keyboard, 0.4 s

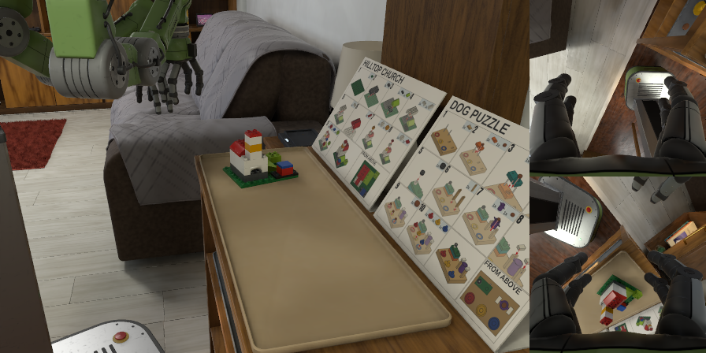R -222 334 1291, 0 100 -1, 46 1 89, 84, tips 19 -50 146, 18 50 147, -18 50 146, -18 -50 147. L -333 401 1443, 0 100 0, 56 0 -83, 126, tips 18 74 147, 18 -74 147, -18 -74 147, -18 74 147. Base. Camera 523, 0 41 91, 100 0 0

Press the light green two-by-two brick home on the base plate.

esc
